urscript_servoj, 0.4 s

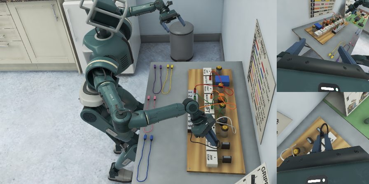R joints 83 66 -83 87 -122 69 -120, 587 -480 146, 51 -30 -81, -55 -84 -4, 12. L joints -45 68 55 110 -46 63 -61, 391 377 225, 53 -76 -39, -82 -57 1, 110. Torso joints 310. Base. Camera 474 -1379 1293, -16 72 -67, 99 12 -11
servoj([1.4499, 1.1562, -1.4430, 1.5189, -2.1350, 1.1990, -2.0940]) # right
rq_move(227) # right
servoj([-0.7801, 1.1881, 0.9575, 1.9170, -0.8041, 1.1053, -1.0685]) # left
rq_move(0) # left
set_torso([0.310])
set_base([0.000, 0.000, 0.0000])

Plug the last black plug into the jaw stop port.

servoj([1.3795, 1.1799, -1.5487, 1.5650, -2.3174, 1.0314, -1.9702]) # right
rq_move(255) # right
servoj([-0.7798, 1.1889, 0.9600, 1.9173, -0.8041, 1.1065, -1.0658]) # left
set_torso([0.309])
